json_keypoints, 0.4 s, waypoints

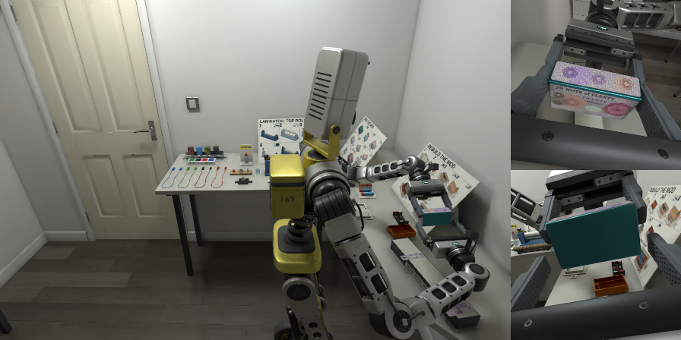R 432 -64 225, -1 100 9, 100 0 9, 108. L 431 -37 258, 4 -91 -42, -100 0 -9, 90. Base. Camera -112 -899 868, -6 89 -45, 100 4 -4
{"right": {"points": [433.0, -183.9, 214.8, 367.8, -64.6, 220.0, 495.4, -64.1, 231.0]}, "left": {"points": [426.7, 71.8, 308.7, 376.4, -37.0, 253.4, 485.7, -37.2, 263.3]}, "base": [0.0, 0.0, 0.000]}

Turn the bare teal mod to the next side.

{"right": {"points": [433.8, -168.9, 214.9, 368.6, -49.7, 220.9, 496.2, -49.2, 231.7]}, "left": {"points": [426.6, 71.6, 309.0, 396.3, -37.3, 255.7, 465.7, -37.4, 261.9]}}
